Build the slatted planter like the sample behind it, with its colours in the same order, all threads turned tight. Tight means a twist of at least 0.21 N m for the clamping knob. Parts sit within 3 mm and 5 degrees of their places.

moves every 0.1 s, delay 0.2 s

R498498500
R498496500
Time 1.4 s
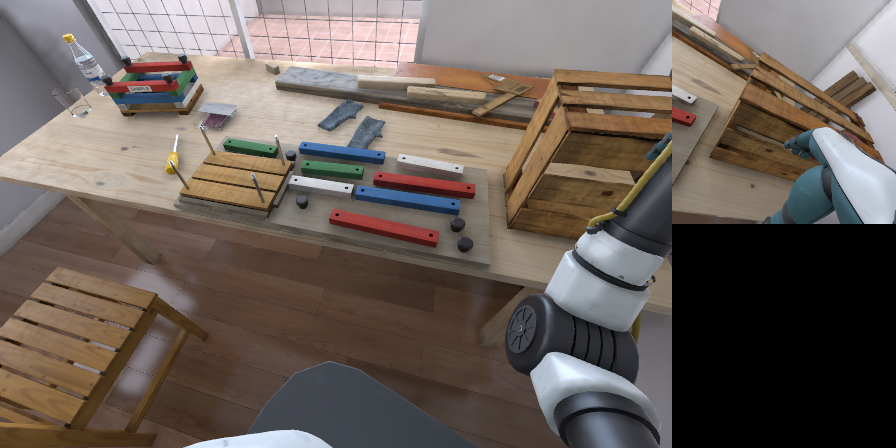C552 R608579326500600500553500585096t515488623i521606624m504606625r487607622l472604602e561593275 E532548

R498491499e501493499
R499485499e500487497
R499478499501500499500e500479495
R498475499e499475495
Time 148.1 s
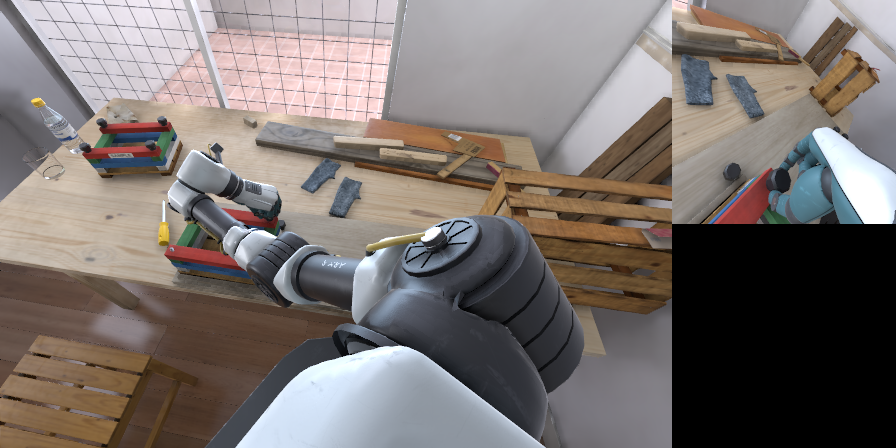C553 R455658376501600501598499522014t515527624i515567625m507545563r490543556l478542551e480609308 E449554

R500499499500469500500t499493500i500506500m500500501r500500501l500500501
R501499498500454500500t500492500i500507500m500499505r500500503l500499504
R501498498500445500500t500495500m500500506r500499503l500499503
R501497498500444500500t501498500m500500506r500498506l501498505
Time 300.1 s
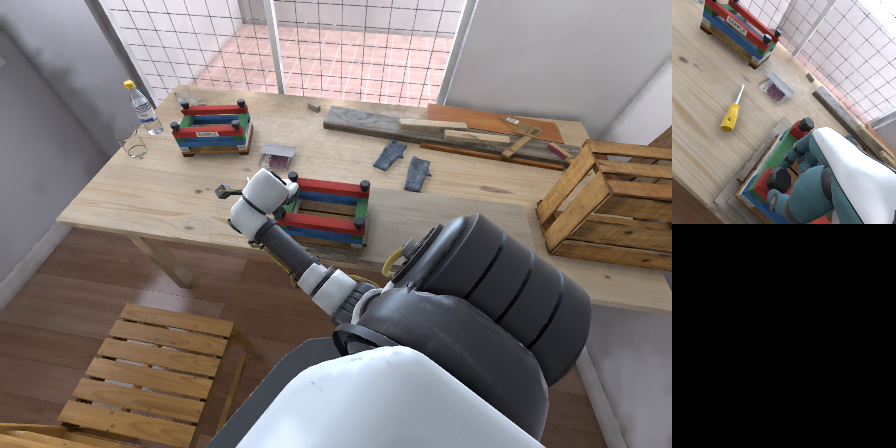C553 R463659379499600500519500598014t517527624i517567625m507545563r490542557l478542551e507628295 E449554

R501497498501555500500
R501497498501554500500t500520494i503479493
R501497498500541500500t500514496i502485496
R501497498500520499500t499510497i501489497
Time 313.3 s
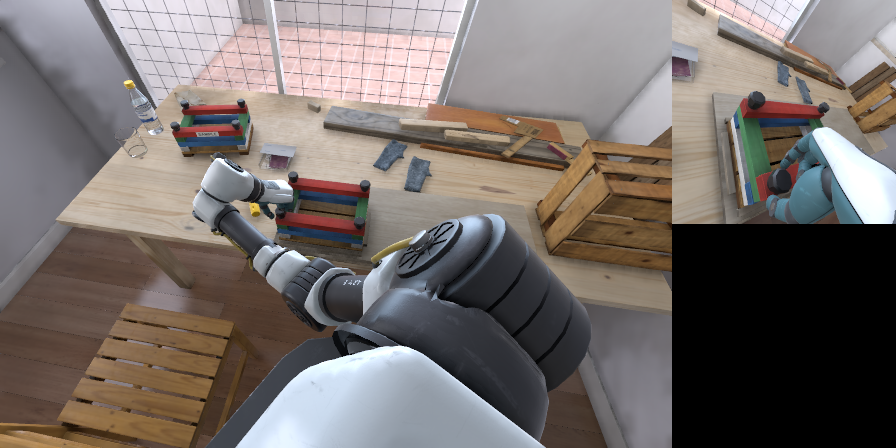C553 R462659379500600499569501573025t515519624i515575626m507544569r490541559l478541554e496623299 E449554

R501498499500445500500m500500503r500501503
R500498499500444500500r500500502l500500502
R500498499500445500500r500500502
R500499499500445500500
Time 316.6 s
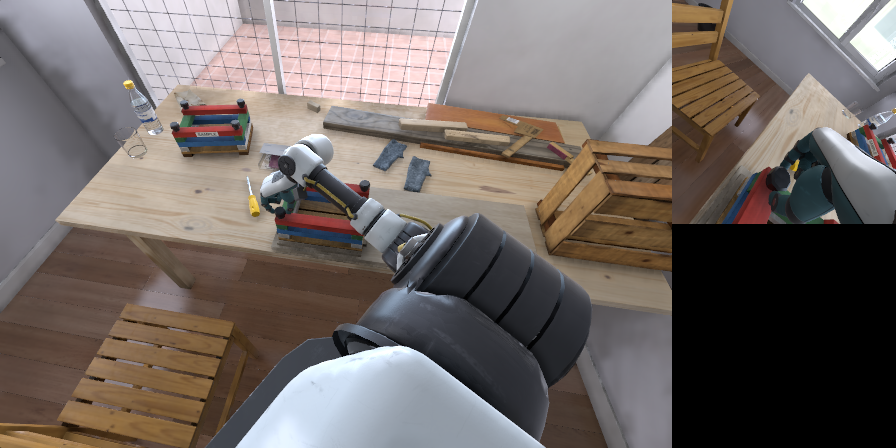C553 R462659379501600500403501525014t514527625i515569625m507543574r490540566l479539559e538619316 E449554

R498498499500542500500t506535484i505464483m500500497r500500497
R498498499500540500500t507536484i505464483m500500497r500500497l501501497
R499497499500540499500m500500497r500500497
R499498499501539499500t509536483m500500497r500500497l500500498
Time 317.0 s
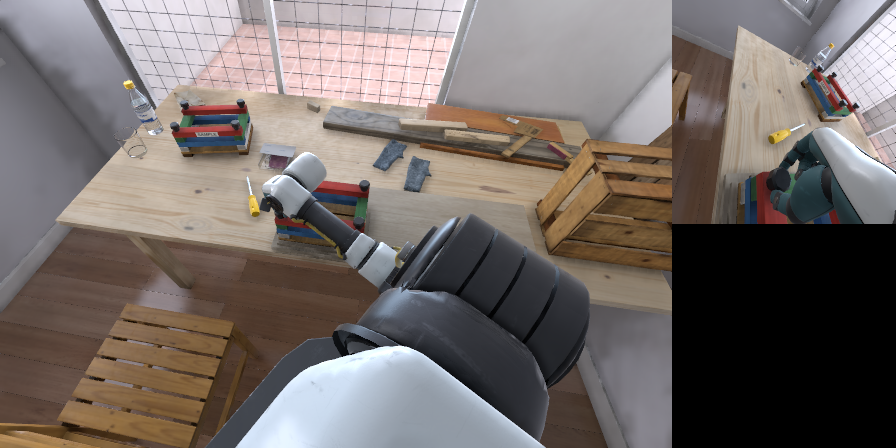C553 R462659379499600499433500575011t512529624i517566625m507544570r490540562l479539556e532626304 E449554

R498498500501539499500m500500497r500500497l500500498
R498498500500539500500
R498497500500539500500m500500497r500501498l500501498
R499497500500540499500
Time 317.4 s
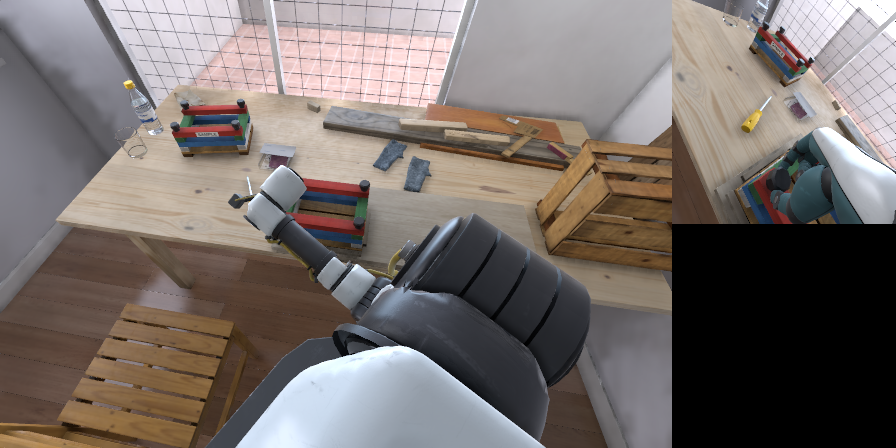C553 R462659379499600500480500598011t513529624i517566625m507544566r490540559l479540553e519629296 E449554

R499498499500540499500
R498497499500540499500t509537483m500501498r499501499l500501499
R499497499500539499500
R499497500500539499500
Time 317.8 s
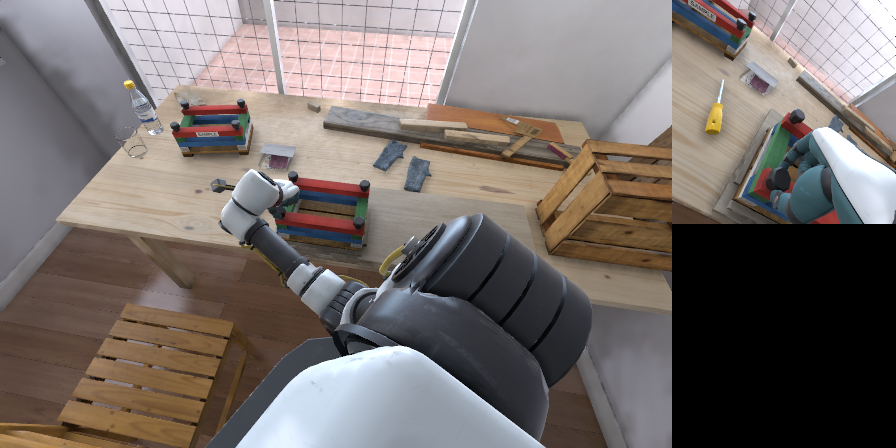C553 R462659379499600500533500594011t513529624i517566625m507544564r490541557l479541552e506627295 E449554

R499498500500539500500t510537483r500501499
R499497500500539500500
R500497499499540500500
R500498499499539500500
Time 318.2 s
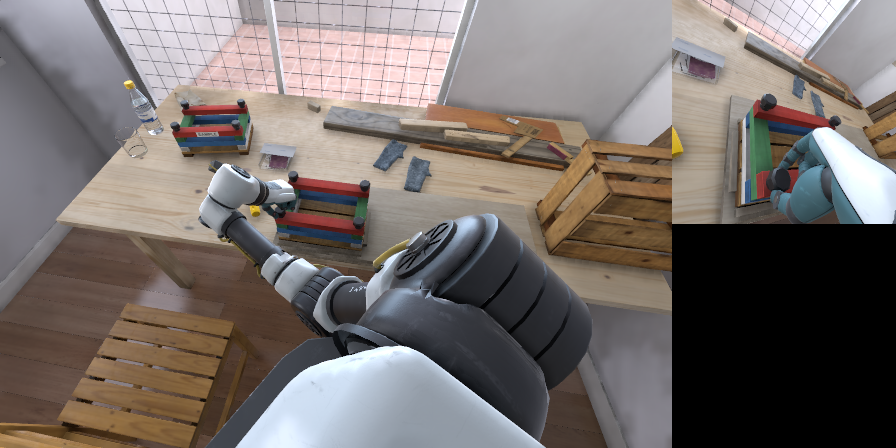C553 R462659379500600501576500565012t513529624i517566625m507545562r490542556l478541551e494621301 E449554

R500497499499533500500
R501497499500519499500
R501497498t514537483r500501499
hold
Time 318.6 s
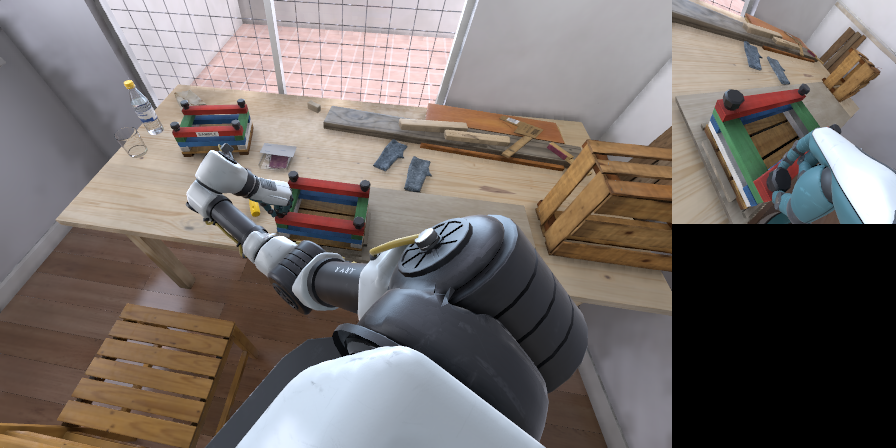C553 R462659379500600500596500528011t510529623i518566625m507545562r490542556l478541551e487613308 E449554

hold
R501497498500505501500t516537483
R500497498500509501500
R500498499500511500500
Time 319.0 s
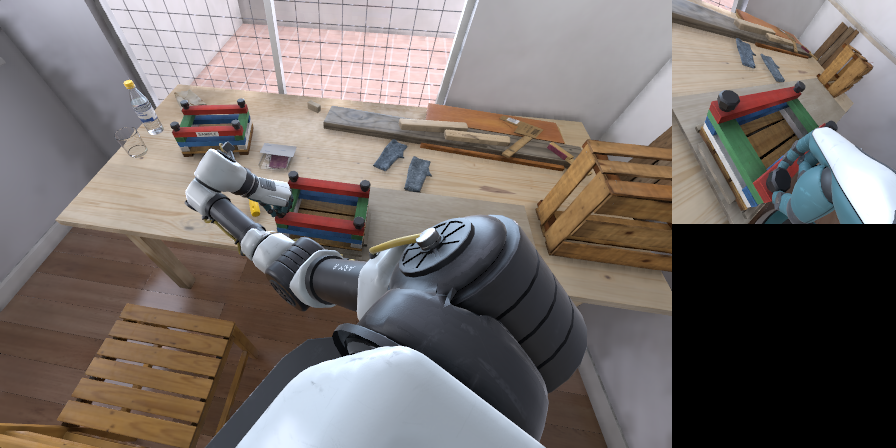C553 R462659379500600500597500526011t511529624i518566625m507545562r490543556l478541551e487613308 E449554

R500498499500510500500
R501497499500507500500t516538482i504466484
R501497499500504500500
hold
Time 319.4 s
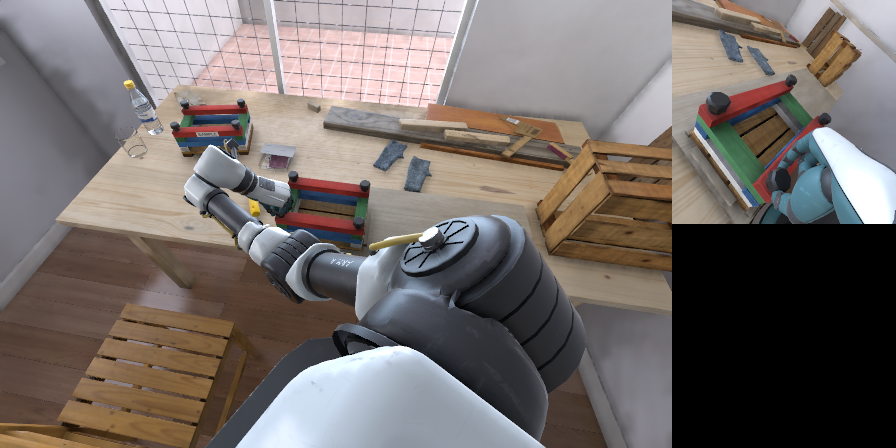C553 R462659379500600500599500514011t511529624i518566625m507545562r490543556l478541551e485611311 E449554

hold
R501498498t514529489i503474490
Rt505511498i500491498
Rt500499500i500501500
R500497498500500500500t500497500i500503500
R500494498500495500500t501496499i501505500
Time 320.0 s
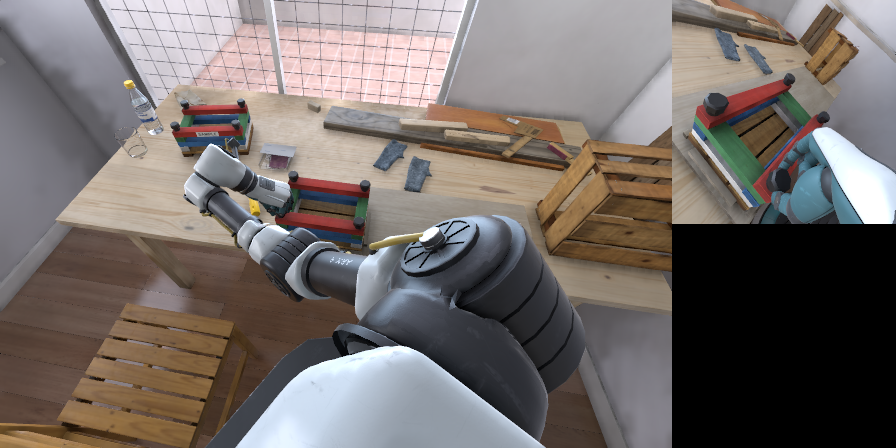C553 R462659379500600500599500513013t511527624i516566625m507545562r490543556l478541551e485610311 E449554

R500492499500490500500t503482499i500518500m500499505r500500503l500500503
R500490499500484500500t503482500i499517500m500498507r500499503l500499503
R500488499500481500500t503488500i499510500m500498507r500498507l501498506
R500487498500479500500t502497501i499502500m500500506r500499503
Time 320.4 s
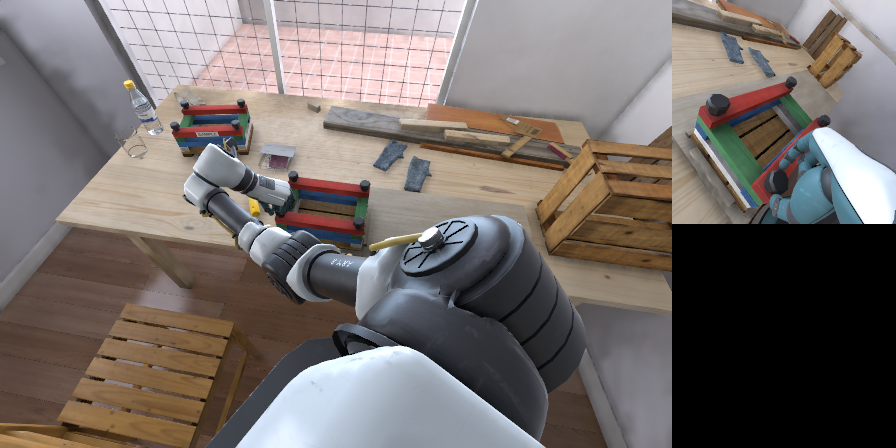C553 R462657379500600500598500522031t512516624i517579625m507544565r490542557l478541553e486613309 E449554

R500487498500478500500m500501505r500500502l500500503
R503487496501478500500r500500502l500500502
R507486494502478500500t500501500
R517482486504478500500r500500502
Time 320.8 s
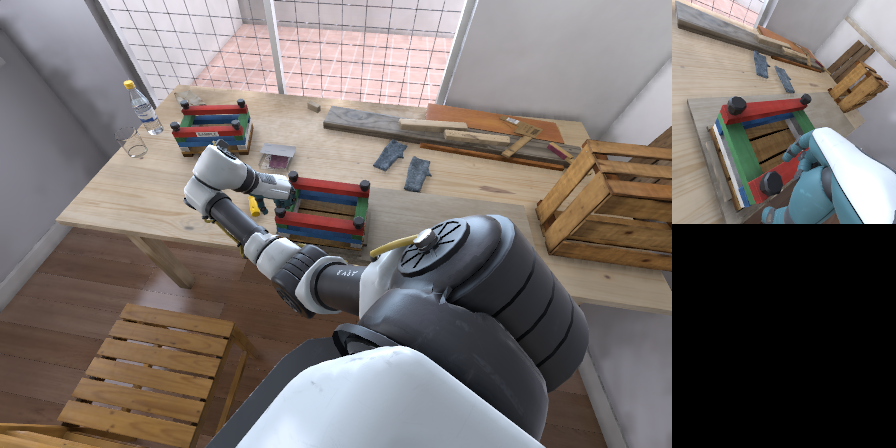C553 R462653379500600500587500549040t515508625i515584625m507543573r490541562l478540558e491618304 E449554

R527478478507478501500r500500502l500500501
R536476472509477501500
R540474469510475501500
R543475467511474500500r500499501
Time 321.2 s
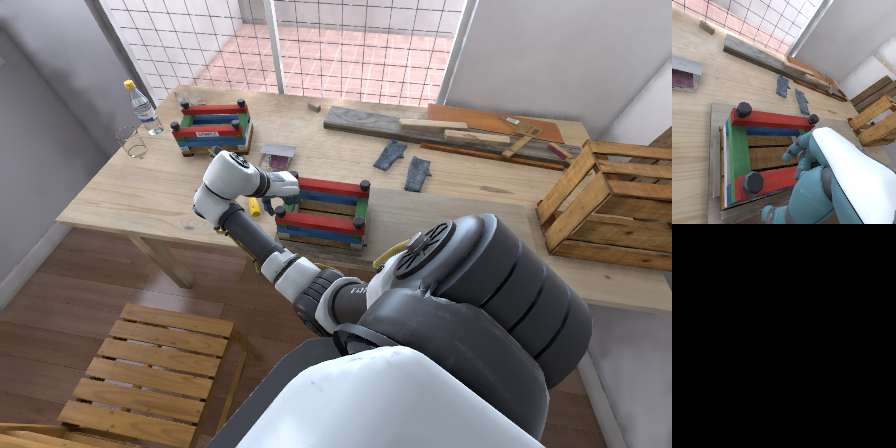C553 R470646374498600506569497573039t515509624i515584625m507543574r490541565l478539559e505628292 E449554

R545479465512473499500
R545485465512474497500
R541490468512475497500
R536494471511478497500
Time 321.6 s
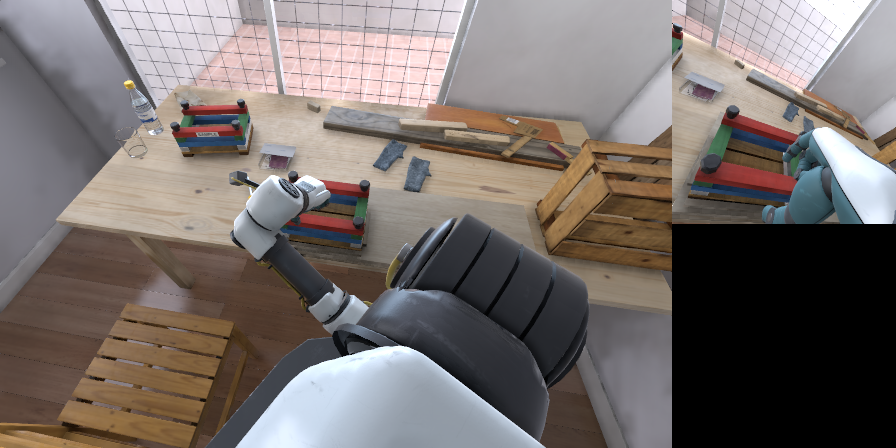C553 R487638362494598520539484591039t515509624i515584625m507543574r490540566l478539559e532633276 E449554

R529498477509482497500
R520500482506487497500
R510500490503492498500
hold
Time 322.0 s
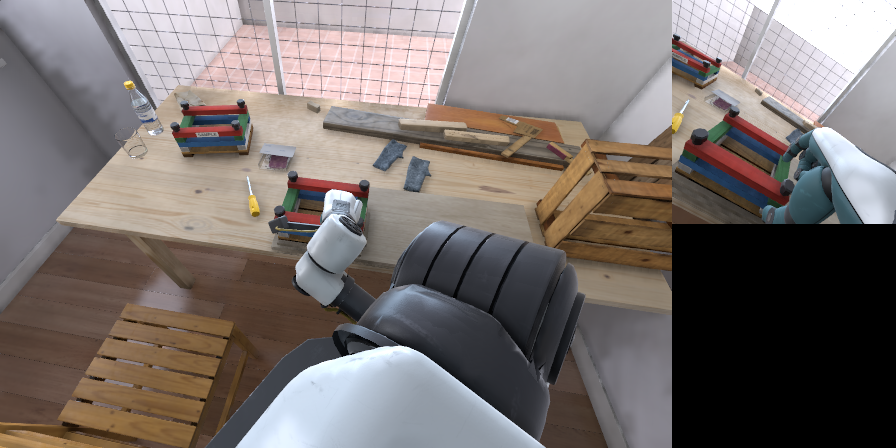C553 R500636352491594531511470595039t515509624i515584625m507543574r490540566l478539559e562624265 E449554

R498500500500500500500
hold
hold
hold
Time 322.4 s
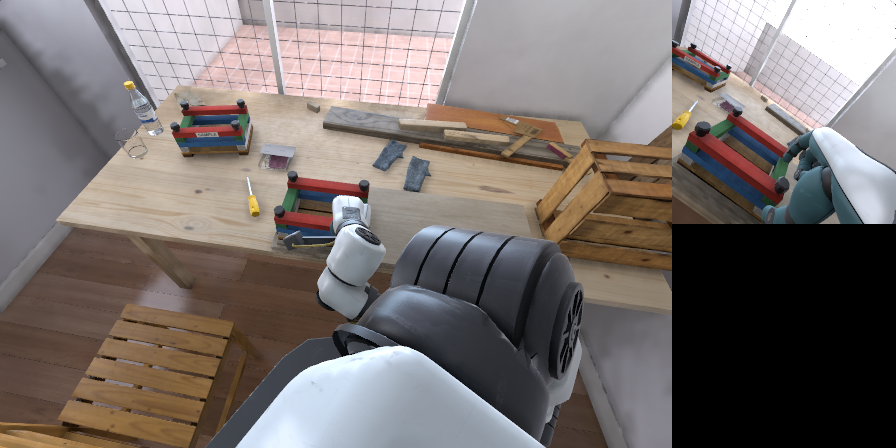C553 R502636351490594532506468595039t515509624i515584625m507543574r490540566l478539559e566622265 E449554

hold
hold
hold
hold
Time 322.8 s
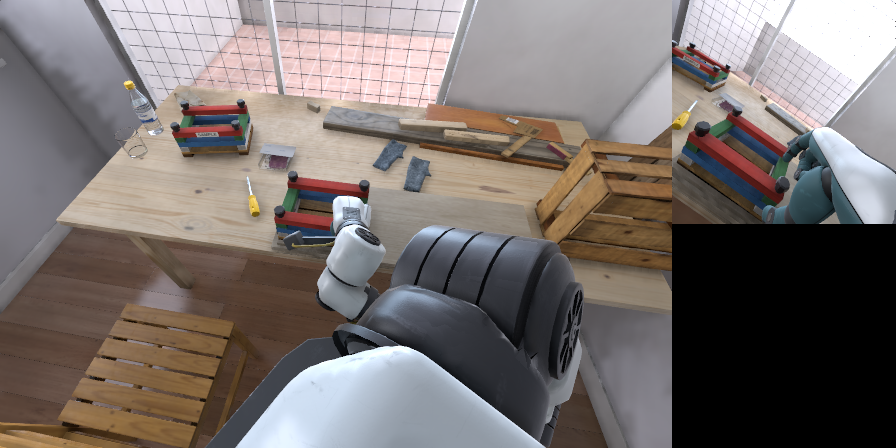C553 R502636351490594532507468595039t515509624i515584625m507543574r490540566l478539559e566622265 E449554

hold
hold
hold
hold
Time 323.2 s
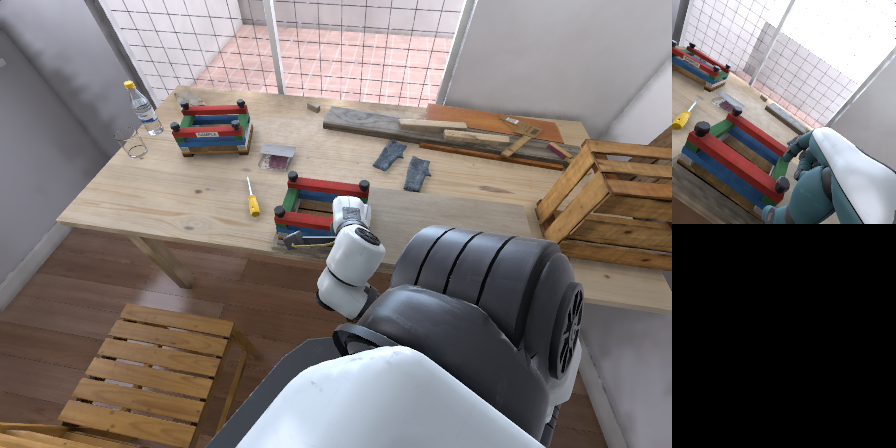C553 R502636351490594532507468595039t515509624i515584625m507543574r490540566l478539559e566622265 E449554

hold
hold
hold
hold
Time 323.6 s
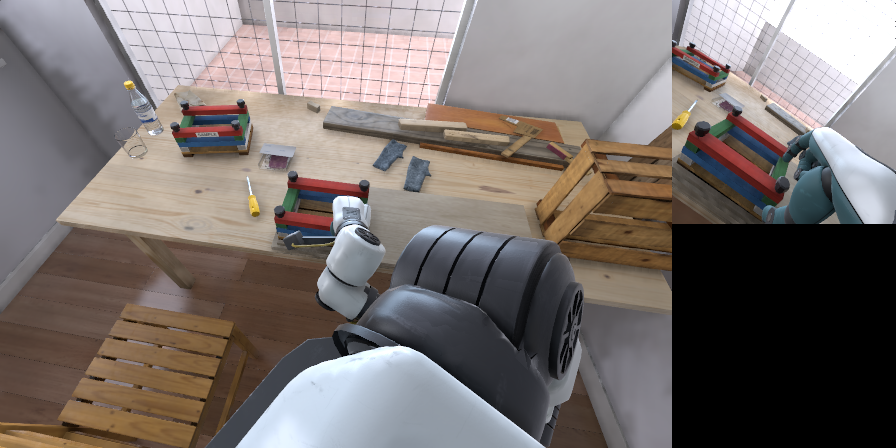C553 R502636351490594532507468595039t515509624i515584625m507543574r490540566l478539559e566622265 E449554

done
